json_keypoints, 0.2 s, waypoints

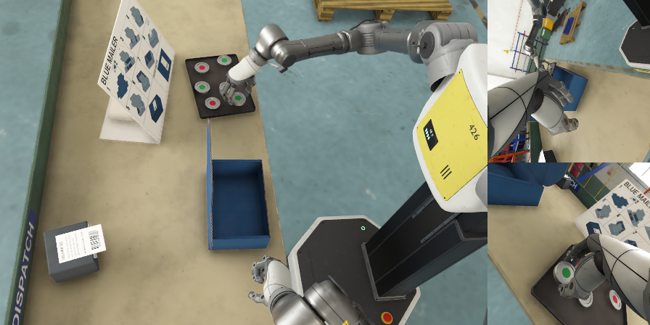R 527 -450 55, 0 0 -100, 92 39 0, 47, tips 13 19 134, 26 82 135, 7 82 135, -11 46 60. L 553 217 151, 44 -17 -88, 36 93 0, 36, tips 14 -25 134, 25 -77 136, 7 -77 135, -10 -43 72. Base. Camera 725 492 1141, -15 -52 -84, -99 10 11
{"right": {"points": [526.5, -450.0, 175.1, 495.9, -463.2, 55.1, 557.3, -437.3, 55.1], "thumb": [13.4, 19.1, 134.0], "index": [26.1, 82.0, 135.3], "middle": [6.9, 81.7, 135.0], "ring": [-11.2, 45.9, 60.1]}, "left": {"points": [500.5, 237.5, 256.8, 562.9, 243.5, 150.7, 542.9, 191.2, 150.8], "thumb": [14.3, -24.6, 134.1], "index": [25.3, -76.8, 135.5], "middle": [6.6, -76.7, 135.0], "ring": [-10.3, -43.4, 71.6]}, "base": [0.0, 0.0, 0.000]}

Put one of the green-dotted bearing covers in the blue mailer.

{"right": {"points": [528.2, -438.2, 202.1, 504.6, -449.1, 82.1, 551.8, -427.7, 82.1], "thumb": [14.4, 41.1, 129.0], "index": [24.6, 70.0, 133.3], "middle": [6.6, 70.6, 132.0], "ring": [-11.4, 46.0, 59.8]}, "left": {"points": [500.4, 237.7, 256.7, 562.8, 243.6, 150.6, 542.7, 191.2, 150.7], "thumb": [14.0, -24.2, 134.0], "index": [25.2, -76.3, 135.4], "middle": [6.6, -76.0, 135.2], "ring": [-10.5, -43.2, 72.0]}, "base": [0.1, 0.0, 0.000]}
